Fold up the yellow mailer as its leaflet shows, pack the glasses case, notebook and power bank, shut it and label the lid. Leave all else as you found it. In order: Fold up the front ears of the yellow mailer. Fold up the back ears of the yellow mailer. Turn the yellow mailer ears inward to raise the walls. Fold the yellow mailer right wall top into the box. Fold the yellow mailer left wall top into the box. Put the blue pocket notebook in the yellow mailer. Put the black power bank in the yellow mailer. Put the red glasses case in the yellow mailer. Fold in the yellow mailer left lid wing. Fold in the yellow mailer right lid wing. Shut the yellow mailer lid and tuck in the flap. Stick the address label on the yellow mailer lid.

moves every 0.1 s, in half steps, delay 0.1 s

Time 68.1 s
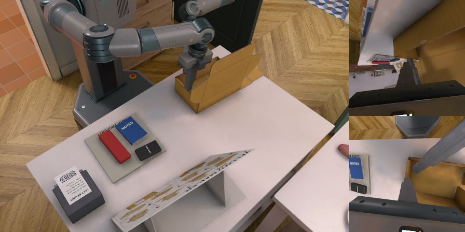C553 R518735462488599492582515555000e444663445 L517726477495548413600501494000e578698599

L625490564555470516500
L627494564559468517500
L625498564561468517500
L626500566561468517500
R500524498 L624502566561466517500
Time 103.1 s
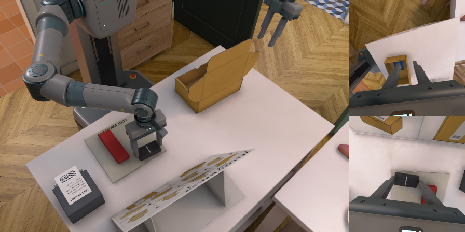C553 R480745398500600500415500447085e398683423 L590693486483598488556500417044e561657564

R516388570500522500500
R524420599500544500500
R531454620500562500500
R534474632500572500500
R533484638502574500500e533480509
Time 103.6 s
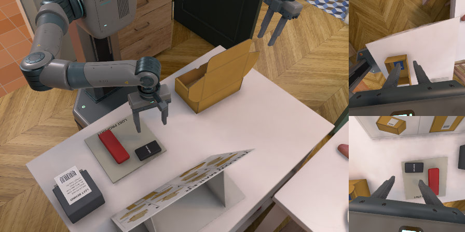C553 R485727416501600499404500472085e400672425 L590693487483598488556500417044e561657564

R534490642502576502500e544476513
R538492641502576502500
R545494637502576500500
R560496630500576500500
R574500621502576500500
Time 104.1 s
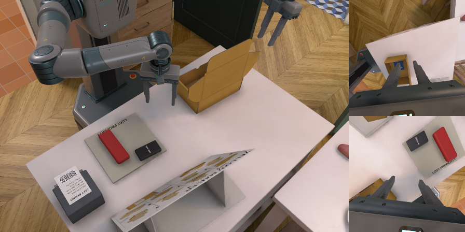C553 R493726442500600499403500522085e410667428 L590693487483598488556500417044e561657564

R592504606502576500500e610484541
R605508593502576500500e618486549
R613510583500576500500e624486558
R618510580500574500500e626492566
R620510578500564500500e625498572
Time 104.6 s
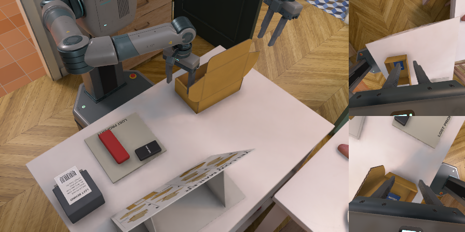C553 R511727459500600500423500563085e427665434 L590693487483598488556500417044e561656564

R615510574500550498500e617504574
R584508555500532498500
hold
hold
hold
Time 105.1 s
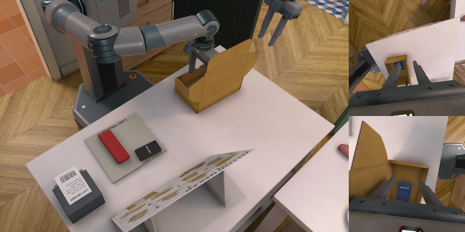C553 R529729470499600500443500582085e447664446 L590693487483598488556500417044e561657564

R498498500
hold
hold
hold
R458494477500496500500
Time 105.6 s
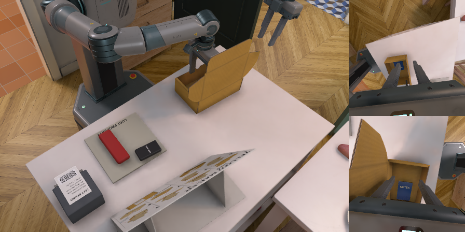C553 R529729470500600500443500582085e447664447 L590693487483598488556500417044e561656564

R420490453500488500500
R386486431500468500500e394500432
R372484424500448500500e379504429
R370484423500434500500e376508434
R372486422500426500517e376514440
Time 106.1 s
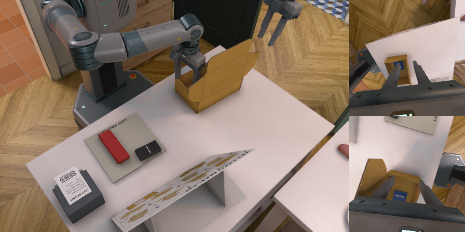C553 R513727460500600500430501571085e434664438 L590693487483598488556500417044e561656564

R382492414500422502500e382520449
R394498401500422502500e392526457
R414506384500422502500e408532465
R434512371500422502500e428536473
R448518362500422500500e446536479
